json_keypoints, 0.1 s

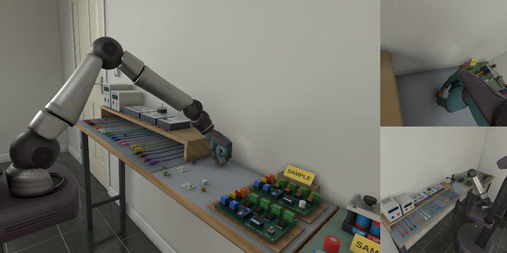R 650 -166 23, 3 -4 -100, 63 -77 5, 6, tips 15 31 125, 16 62 125, 6 44 74, -10 40 66, -22 39 60. Base. Camera -24 -720 375, 65 72 -24, 75 -66 6
{"arm": {"points": [646.0, -161.3, 143.1, 641.4, -155.7, 22.6, 658.0, -175.9, 23.9], "thumb": [15.1, 31.5, 124.5], "index": [15.6, 61.7, 125.2], "middle": [6.1, 43.7, 74.2], "ring": [-9.7, 40.4, 65.6], "little": [-21.5, 39.3, 59.7]}, "base": [0.0, 0.0, 0.000]}

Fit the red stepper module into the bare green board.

{"arm": {"points": [646.3, -161.5, 142.5, 642.3, -156.6, 22.1, 657.9, -175.5, 23.3], "thumb": [15.1, 34.4, 124.5], "index": [15.5, 60.0, 125.2], "middle": [6.0, 43.5, 73.4], "ring": [-9.7, 40.4, 65.7], "little": [-21.2, 39.4, 59.0]}, "base": [0.2, 0.0, 0.000]}
